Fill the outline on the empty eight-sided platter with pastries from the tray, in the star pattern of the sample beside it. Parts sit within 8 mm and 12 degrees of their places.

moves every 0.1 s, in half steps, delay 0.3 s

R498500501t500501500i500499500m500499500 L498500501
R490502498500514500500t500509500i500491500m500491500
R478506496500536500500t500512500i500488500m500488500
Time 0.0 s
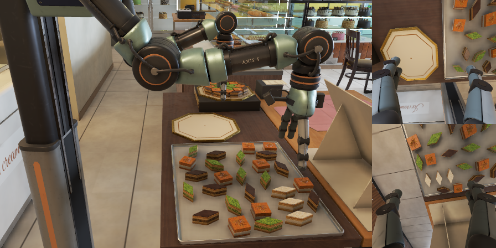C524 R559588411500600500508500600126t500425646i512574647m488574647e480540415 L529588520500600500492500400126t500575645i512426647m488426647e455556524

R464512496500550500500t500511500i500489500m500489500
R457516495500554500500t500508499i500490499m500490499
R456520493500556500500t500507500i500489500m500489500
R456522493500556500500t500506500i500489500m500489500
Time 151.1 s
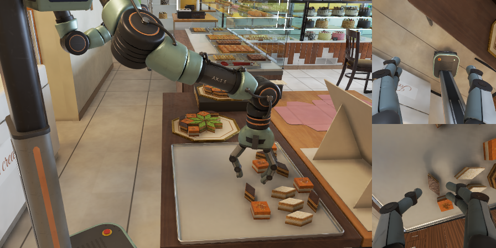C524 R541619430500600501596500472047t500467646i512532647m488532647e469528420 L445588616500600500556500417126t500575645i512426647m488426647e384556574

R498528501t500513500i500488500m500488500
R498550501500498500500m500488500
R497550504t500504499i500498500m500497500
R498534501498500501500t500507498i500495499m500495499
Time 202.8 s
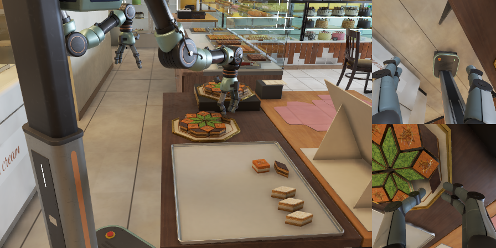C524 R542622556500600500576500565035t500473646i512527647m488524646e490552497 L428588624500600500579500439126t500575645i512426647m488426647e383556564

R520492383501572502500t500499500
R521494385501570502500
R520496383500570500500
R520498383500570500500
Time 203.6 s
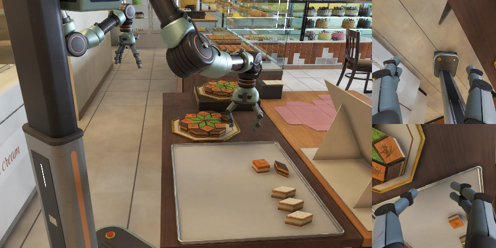C524 R550618508500600500595500468065t500458645i512540647m488540646e499542449 L428588624500600500579500439126t500575645i512426647m488426647e383556564

R520504387501570502500
R519506399500570500500
R515506414497566499500
R506504450498542501500
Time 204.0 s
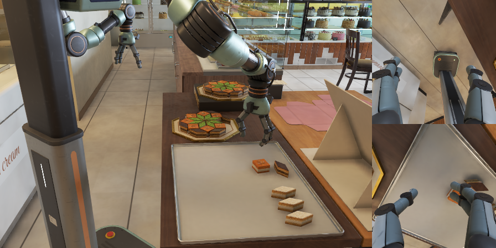C524 R554618482500600500565500424065t500458645i512540647m488540646e506522431 L428588624500600500579500439126t500575645i512426647m488426647e383556564

R501500484500514500500
hold
R498500501
R498506501t500504500i500496500m500496500
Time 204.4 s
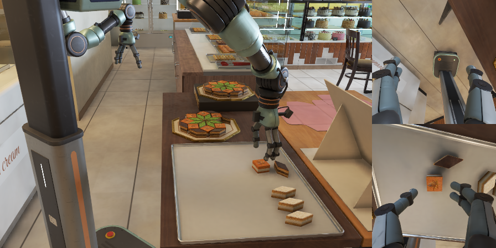C524 R557620465499600500527500404065t500458646i512540647m488540646e510510426 L428588624500600500579500439126t500575645i512426647m488426647e383556564

R500528500500502500500t500512500i500488500m500488500
R500552500500504500500t500512500i500488500m500488500
R496554502500504500500t500512500i500488500m500488500
R496536502t500502500i500498500m500499500
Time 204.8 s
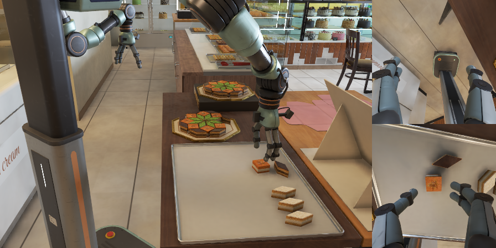C524 R557620465500600500527500404064t500459646i512540647m488540646e510511426 L428588624500600500579500439126t500575645i512426647m488426647e383556564

R498520501t500505499i500496499m500496500
R500512500t500502500m500499500
R500506500t500506499i500494499m500495499
Rt500509498i500492499m500493499
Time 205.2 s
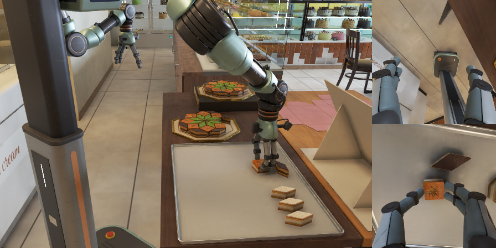C524 R557629465499600500524500403039t500471646i512528647m488528647e504523430 L428588624500600500579500439126t500575645i512426647m488426647e383556564

Rt500510497i500492498m500492498
Rt500510497i500492498
Ri500492498m500493498
Rt500509498
R499490498
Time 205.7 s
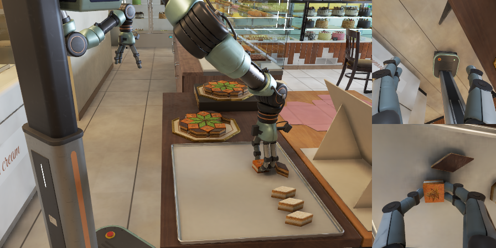C524 R557631465500600500525500403034t500474645i512525646m488525646e503525431 L428588624500600500579500439126t500575645i512426647m488426647e383556564

R499476498
R499456503
R496446511500498500500t500508498i500493499m500493499
R488454539500490500500
R480476572500482500500
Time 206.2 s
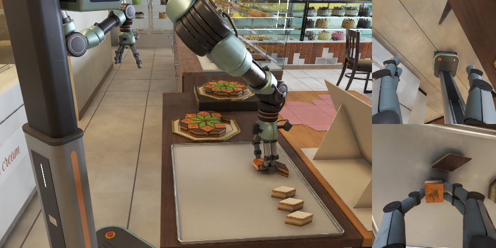C524 R557629465500600500525500403031t500476645i512524646m488524646e504523430 L428588624500600500579500439126t500575645i512426647m488426647e383556564

R478486598500478500500t500508498i500492499
R476490613500478500500
R475492615500478500500
R474496618500478500500
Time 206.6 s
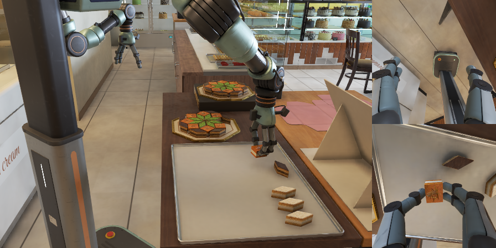C524 R555620473500600500531500405030t500476645i512523646m488524646e508517428 L428588624500600500579500439126t500575645i512426647m488426647e383556564

R474496618500476500500
R473498616500476500500t500507498i500494498m500495499
R474500614500478500500i500495498
R473502616500478500500t500506498
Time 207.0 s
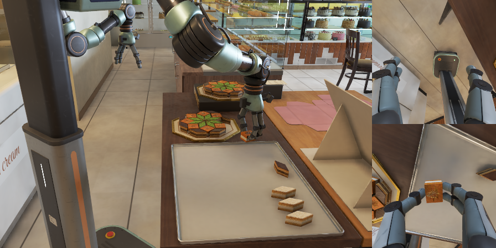C524 R551619497500600500546500411029t500476645i512523647m488523646e501535441 L428588624500600500579500439126t500575645i512426647m488426647e384556564

R475504615500478500500m500496499
R476504613502478499500m500495499
R477506601502476499500t500507498
R480508581499478498500t500508498i500494498
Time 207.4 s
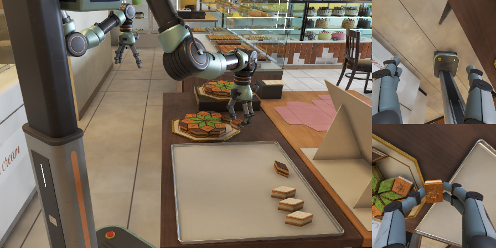C524 R546619522500600500561500420029t500476645i512523647m488523646e494549463 L428588624500600500579500439126t500575645i512426647m488426647e384556564

R487506547499486498500m500494498
hold
hold
hold
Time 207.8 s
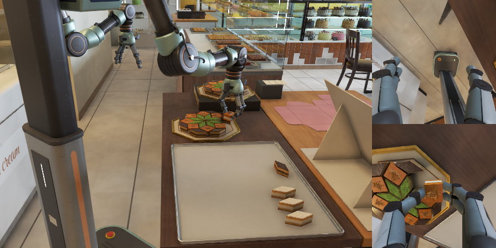C524 R542620544500600499573500432030t500476645i512523646m488523646e489553485 L428588624500600500579500439126t500575645i512426647m488426647e384556564

R499500498
hold
R500512500
R501536497501502502500
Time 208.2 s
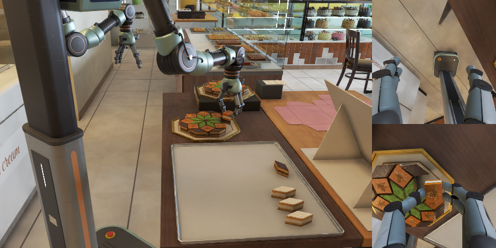C524 R541620546500600499575499434029t500476645i512523646m488523646e489553487 L428588624500600500579500439126t500575645i512426647m488426647e383556564

R499546498
R497540499
R496526502
R496516502
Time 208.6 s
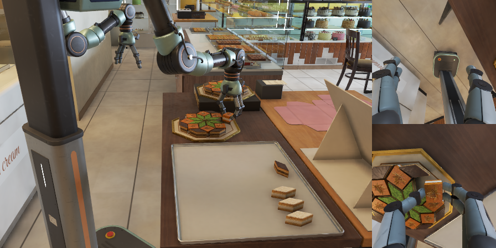C524 R542624546500600500574500433029t500476645i512523646m488523646e489553488 L428588624500600500579500439126t500575645i512426647m488426647e383556564

R496508500
hold
R499500498
hold
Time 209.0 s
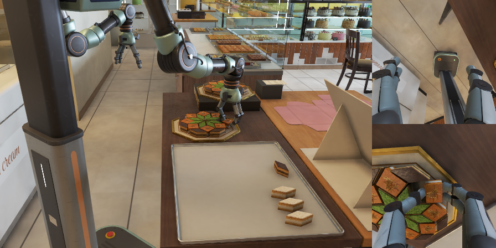C524 R541631547499600500574500433029t500476645i512523646m488523646e489553490 L428588624500600500579500439126t500575645i512426647m488426647e383556564

hold
Rt500504499i500497500m500497500
R499498498503500501500t500501500i500500501m500500501
R500492496512500510500t500498500i500502500m500502500
R504488494521500523500t500497500i500502500m500502500
R507488492526500530500t500496500i500503499m500503499
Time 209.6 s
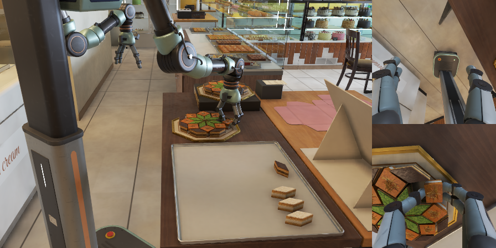C524 R541631547499600500574500433029t500476645i512523646m488523646e489553490 L428588624500600500579500439126t500575645i512426647m488426647e383556564

R504492496525500528500t500494500i500506500m500506500
R495496503518500518500t500494500
R484498513t500496500
R479498515i500502500m500502500
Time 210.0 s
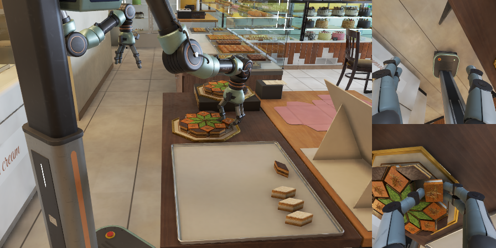C524 R542629546486598512573518434036t500473645i512526647m488526646e495551485 L428588624500600500579500439126t500575645i512426647m488426647e383556564

R479498515
R483500511i500501500m500501500
R488500508
R493500504
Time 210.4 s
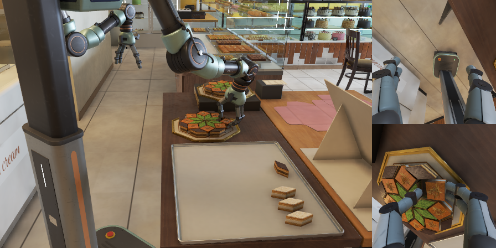C524 R539628548479596520571529436046t500468645i512530647m488531647e496550484 L428588624500600500579500439126t500575645i512426647m488426647e383556564

hold
hold
hold
R502488495t500497500i500503500m500502500
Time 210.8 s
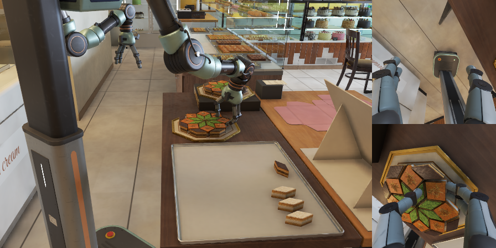C524 R537628550479596520571529436047t500468645i512531647m488532646e494551485 L428588624500600500579500439126t500575645i512426647m488426647e383556564

R504478494
R504472491t500498500m500502500
R504472487497498499500i500501500
R513476462489490487500
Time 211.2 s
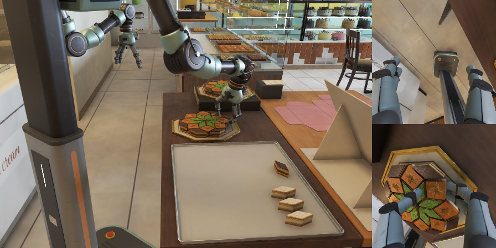C524 R537627550479596520571529436049t500466645i512532647m488532646e494551485 L428588624500600500579500439126t500575645i512426647m488426647e383556564

R523482435481480476500
R533486410476476470500
R538488398479476470500
R541492390487476479500
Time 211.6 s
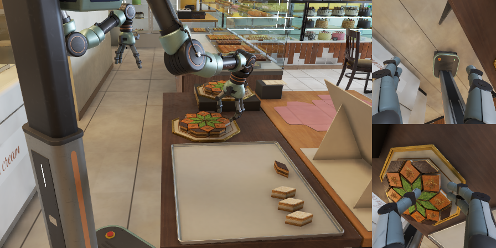C524 R540621544484598514576521438051t500465645i512534647m488533646e495551481 L428588624500600500579500439126t500575645i512426647m488426647e383556564

R542494392496476493500
R545494388499476498500
R543494394500478500500
R542496392500476500500
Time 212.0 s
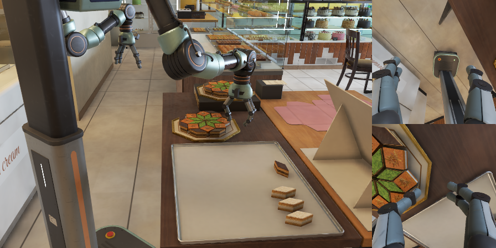C524 R548619522500600500588500452051t500465645i512534647m488533646e495550466 L428588624500600500579500439126t500575645i512426647m488426647e383556564

R543498389500476500500
R543498389500476500500
R546500390500476500500
R544502391500476500500
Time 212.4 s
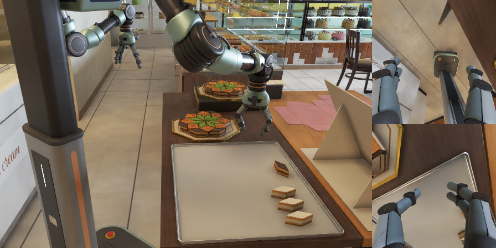C524 R557618499500600500595500468051t500465645i512534647m488533646e503538447 L428588624500600500579500439126t500575645i512426647m488426647e383556564

R541504394500476500500
R538504405500476500500
R529506423500478500500
R517504453
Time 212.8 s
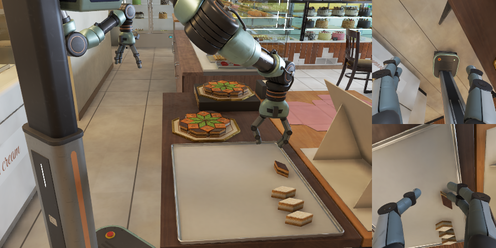C524 R567619475500600500599500485051t500465645i512534647m488533646e509524435 L428588624500600500579500439126t500575645i512426647m488426647e383556564

R505502484499496498500
hold
hold
hold
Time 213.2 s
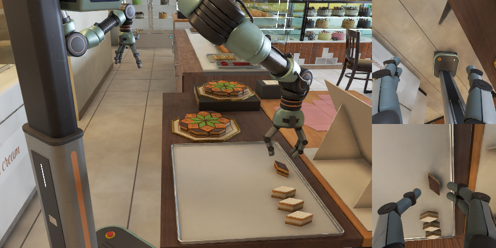C524 R572619462500600500600500497051t500465645i512534647m488533646e512518433 L428588624500600500579500439126t500575645i512426647m488426647e383556564

hold
R496528502t500508500i500492500m500492500
R496552502t500512500i500488500m500488500
R495554503t500512500i500488500m500488500
R498536501t500501500i500499500m500499500
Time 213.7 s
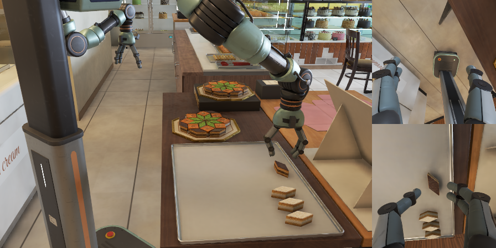C524 R572619462500600500600500497051t500465645i512534647m488533646e512518433 L428588624500600500579500439126t500575645i512426647m488426647e383556564

R498522501500500500500t500505499i500496499m500496499
R498510501t500501500i500499500m500499500
R500504500t500505499i500496499m500496499
Rt500507498i500494499m500495499
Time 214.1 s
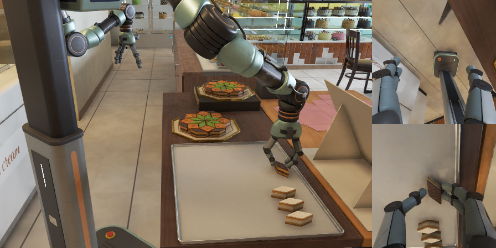C524 R572629462500600500600500497029t500476645i512523647m488523647e509528439 L428588624500600500579500439126t500575645i512426647m488426647e383556564

R497500499t500509497i500493498m500493498
R497498499
R499488498i500496499m500492498
R499476498m500491498
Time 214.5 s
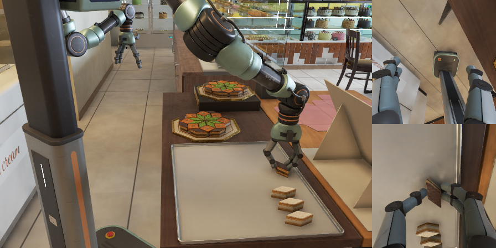C524 R572631462500600500600500497025t500479645i512520646m488521646e509529441 L428588624500600500579500439126t500575645i512426647m488426647e383556564

R499458503
R494446510t500506499i500499500
R483456538500508500500
R471476568500518500500i500499500m500491498
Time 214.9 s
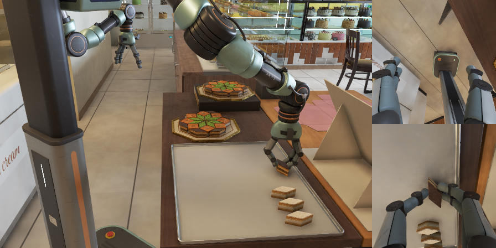C524 R572628462500600500600500497019t500482644i512515644m488521646e509527439 L428588624500600500579500439126t500575645i512426647m488426647e383556564

R466488593501524502500
R462490606501524502500
R460492612500524500500t500504499m500492498
R460494612500524500500t500503499i500501501m500493498
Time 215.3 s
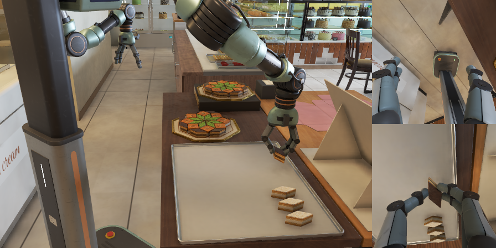C524 R569620470500600500600500491018t500482645i512514644m488521646e510522434 L428588624500600500579500439126t500575645i512426647m488426647e383556564

R462496606500522500500m500494498
R459498610500522500500t500502500i500502501
R459500610500524500500m500495499
R460502607500524500500t500502500i500502501
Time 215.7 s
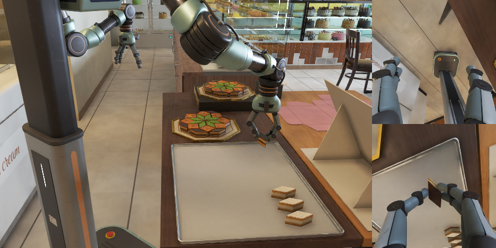C524 R561619493500600500596500474019t500481645i512514645m488521647e506533443 L428588624500600500579500439126t500575645i512426647m488426647e384556564

R460504607500522500500t500502499m500496499
R460504607500522500500t500501499i500502500
R464506594500524500500i500502500m500497499
R470508580499522498500t500501500
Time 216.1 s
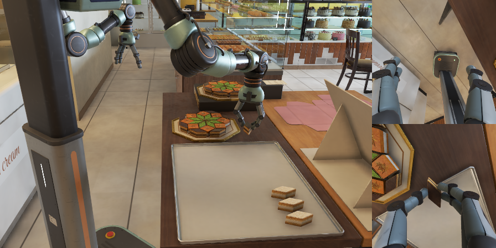C524 R553619516499600500590501457021t500480646i512516646m488521647e500545460 L428588624500600500579500439126t500575645i512426647m488426647e384556564

R481506543499512498500t500503499i500499500m500496499
R492502515502504499500t500505498i500498499m500494498
Rt500506498
Rt500505499
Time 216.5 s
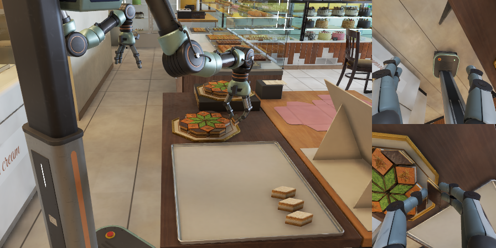C524 R547620537500600500582500443023t500479645i512518646m488521647e493552479 L428588624500600500579500439126t500575645i512426647m488426647e384556564

R499500498500500500500i500499500
Rt500505499i500499500m500493498
R497512499
R498534496500502500500t500504499m500494499
